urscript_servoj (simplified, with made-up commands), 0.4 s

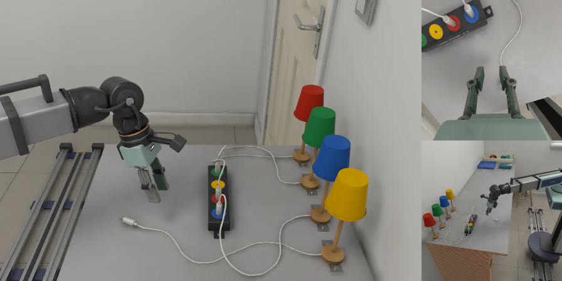R joints -34 90 140 66 -12 -80 53, 664 350 96, 26 -8 -96, -31 -95 -1, 32. Torso joints 669. Camera 779 -328 692, 0 83 -56, 100 1 1
servoj([-0.5868, 1.5749, 0.140, 0.066, -0.2158, -1.4008, 0.9224])
rq_move(171)
set_torso([0.669])

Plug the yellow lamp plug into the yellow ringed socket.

servoj([-0.5225, 1.5362, 0.140, 0.067, 0.0792, -1.5945, 0.9241])
